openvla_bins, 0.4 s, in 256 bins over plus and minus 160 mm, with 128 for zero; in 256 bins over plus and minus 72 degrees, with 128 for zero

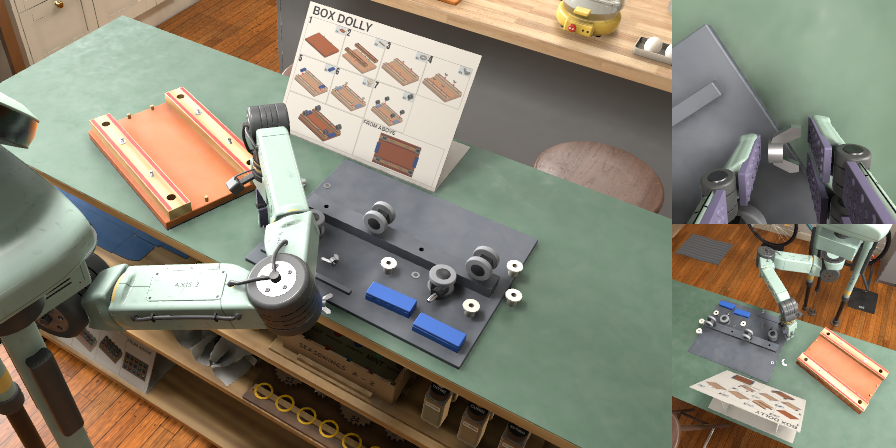R -126 -1 1415, -3 72 70, -43 -64 64, 31. Base. Camera 1894, 2 -72 -69

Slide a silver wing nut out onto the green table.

128 128 128 128 128 128 16 128 128 128
